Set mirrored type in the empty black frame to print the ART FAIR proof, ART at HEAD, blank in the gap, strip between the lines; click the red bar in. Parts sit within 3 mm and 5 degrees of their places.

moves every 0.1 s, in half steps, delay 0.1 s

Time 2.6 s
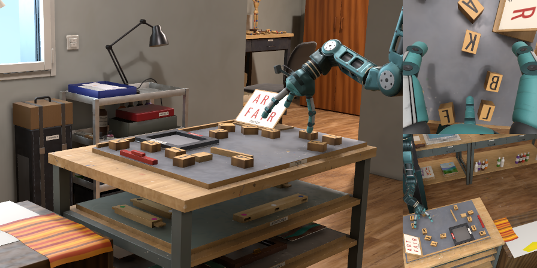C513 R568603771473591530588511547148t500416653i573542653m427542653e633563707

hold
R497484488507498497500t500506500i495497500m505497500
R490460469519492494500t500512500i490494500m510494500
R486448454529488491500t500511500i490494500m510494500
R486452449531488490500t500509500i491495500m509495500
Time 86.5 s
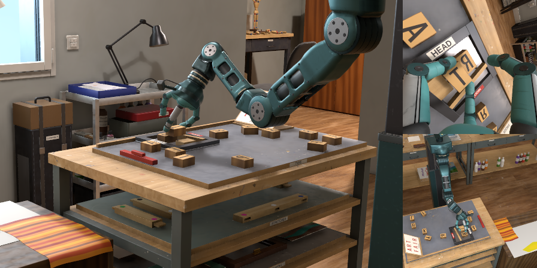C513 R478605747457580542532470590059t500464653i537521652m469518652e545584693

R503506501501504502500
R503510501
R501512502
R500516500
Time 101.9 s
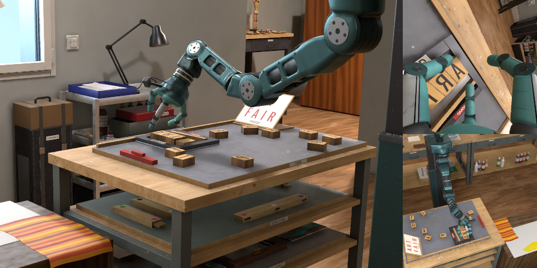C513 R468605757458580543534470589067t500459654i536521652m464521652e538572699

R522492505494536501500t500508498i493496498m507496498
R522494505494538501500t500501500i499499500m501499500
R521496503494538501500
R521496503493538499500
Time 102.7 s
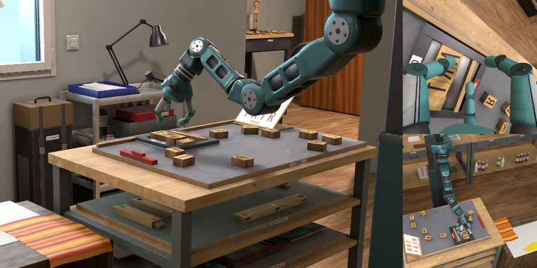C513 R477603759482585550574478564058t500463652i532519652m468519652e540577696

R521502503493538499500
R522502505493538499500
R522502505494538501500
R520504506494538501500
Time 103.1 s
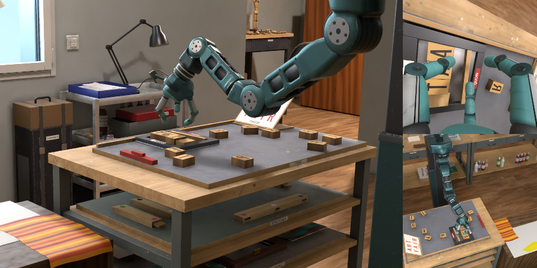C513 R482604760496587549588480543058t500463652i532519652m468519652e539578695

R522506505493538499500
R520504506493536499500
R522506505494536501500
R523506507494538501500
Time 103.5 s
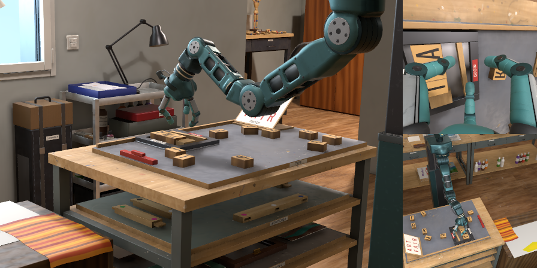C513 R486605761509590543597482518058t500463652i532519652m468519652e539577695

R523510507494538501500
R523510507493538499500
R522514505493538499500
R520516506496536500500
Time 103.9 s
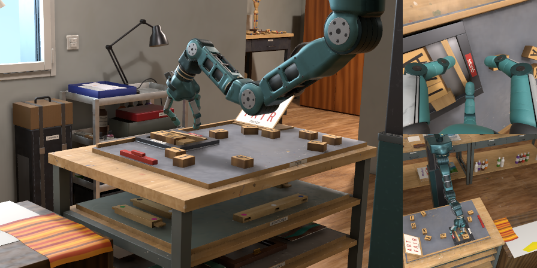C513 R492607762519592535598482493058t500463652i532519652m468519652e538576695

R516518506496528500500
R512514503497518499500
R507508501498510501500
R502504499
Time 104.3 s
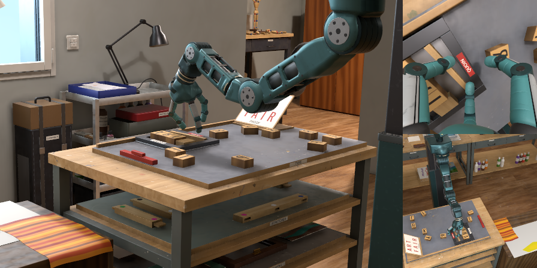C513 R496610763526593527594481472058t500463652i532519652m468519652e538575696

R500500500500500500500
hold
hold
R501506502
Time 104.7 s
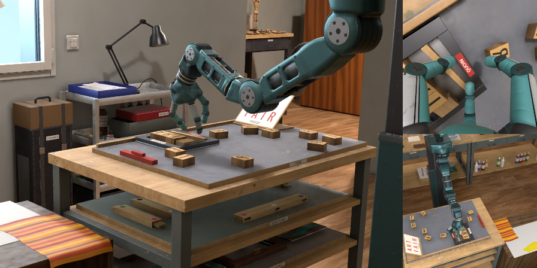C513 R496610763526593526594481472058t500463652i532519652m468519652e538575696

R502510504
R502512504
R500510500
R497510497
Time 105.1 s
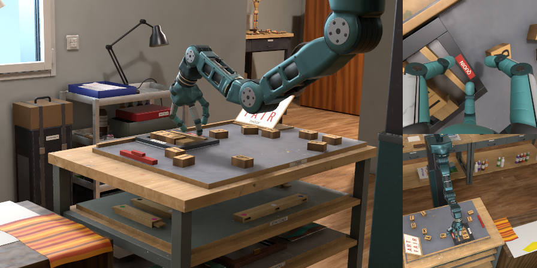C513 R496612764526593527594481472058t500463652i532519652m468519652e539576696

R492508493
R489506490
R487506486
R484508483
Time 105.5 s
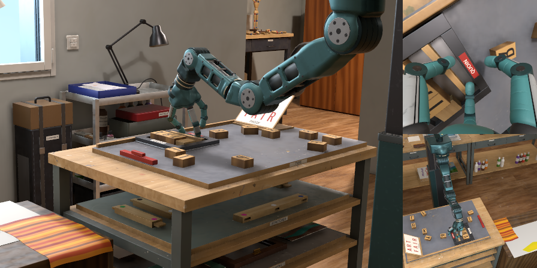C513 R494614762526593526594481472058t500463652i532519652m468519652e538576695

R481508482
R480504481
R480502481
R480500481
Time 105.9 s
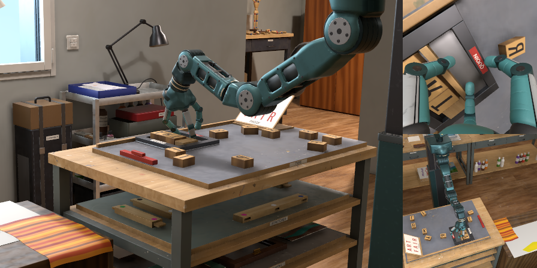C513 R490615758526593526594481472058t500463652i532519652m468519652e537577693

R480500481
R483500481
R488500488
R497498497
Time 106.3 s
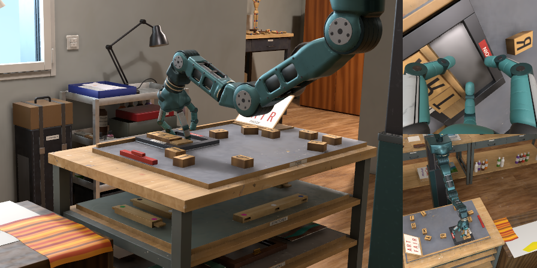C513 R487615755526593527594481472058t500463652i532519652m468518652e534577691

R504496505500500500500
R508480507
R509466509
R505472506
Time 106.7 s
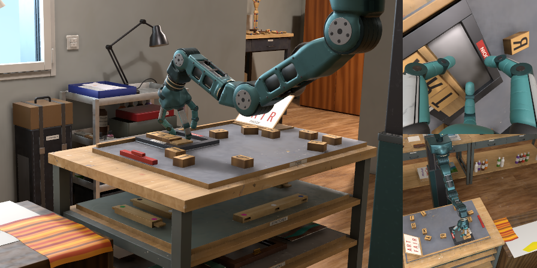C513 R488612755526593527594481472058t500463652i532519652m468519652e534576692

hold
R500498500
hold
hold
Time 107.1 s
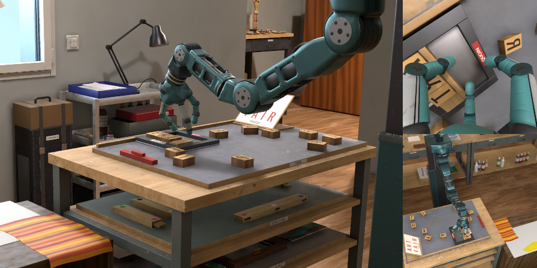C513 R488610756526593527594481472058t500463652i532519652m468519652e534575693

hold
R500514500
R500526500
R499528498
R499520498
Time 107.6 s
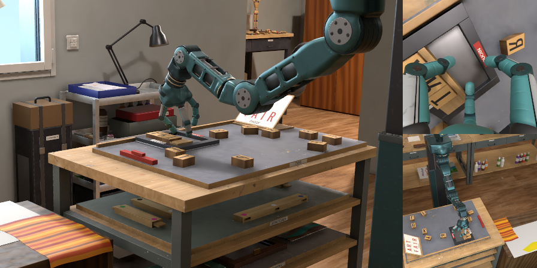C513 R488612756526593527594481472058t500463652i532519652m468519652e534576692

R497510497
R495504494
R491500489
R488500488
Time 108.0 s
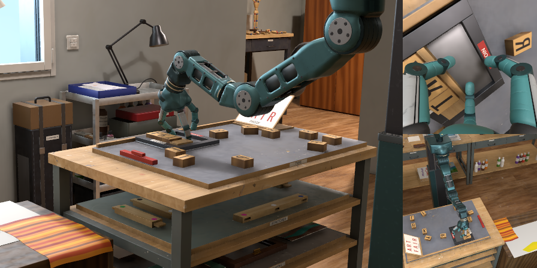C513 R487615755527593527594481472058t500463652i532519652m468519652e535577691

R497498497
R505496506
R509480511
R509466509
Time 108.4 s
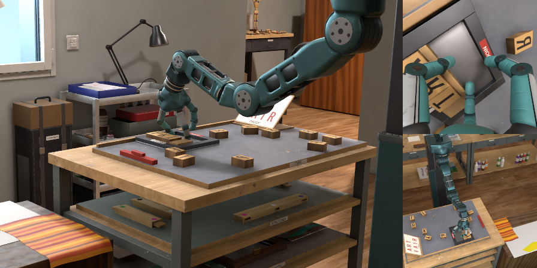C513 R487615755527593527594481472058t500463652i532519652m468518652e534577691

R504472505
hold
hold
R500500500
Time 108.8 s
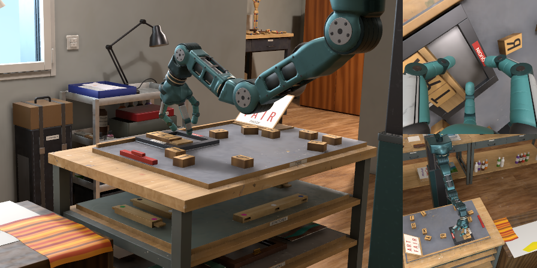C513 R488610756526593527594481472058t500463652i532519652m468519652e534575692

R501498502499498498500t500497500i503502500m497502500
R510488508500484500500t500495500i505503500m495503500
R518478516500470500500
R523478520500462500500t500497500
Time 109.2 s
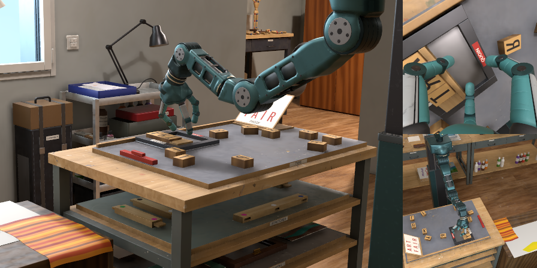C513 R488609757526593528595481476063t500460652i535520652m465520652e535575693

R523484520500460500500
R523490520500460500500
R523492522500460500500
R522492523500460500500
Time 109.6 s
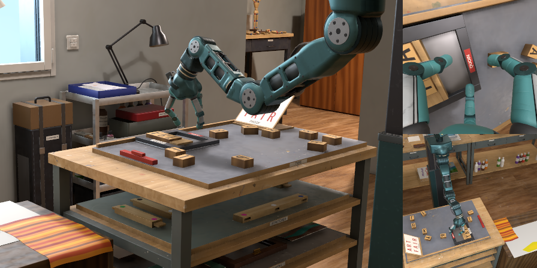C513 R493605761517592534598481503069t500457652i537521652m463521652e540576696

R522494523499460498500
R521496521499460498500
R523498520500460500500
R523498520498460501500
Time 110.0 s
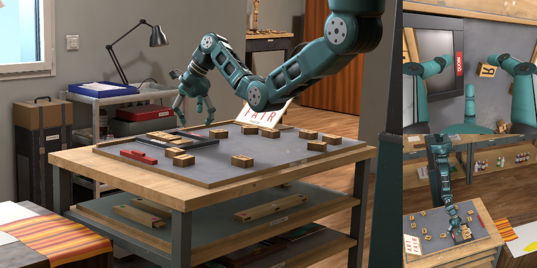C513 R497604766507592538593480531069t500457652i537521652m463521652e544575701

R523498522498460501500
R523500522500460500500
R523502522500460500500
R521502521500460500500
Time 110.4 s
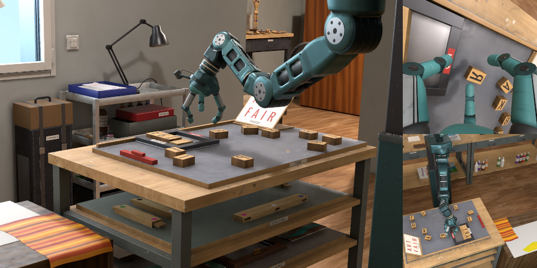C513 R501604770495593538580481556069t500457652i537521652m463521652e549573706

R522502523500460500500
R522506523500460500500
R522506523499462498500
R518506516499470498500
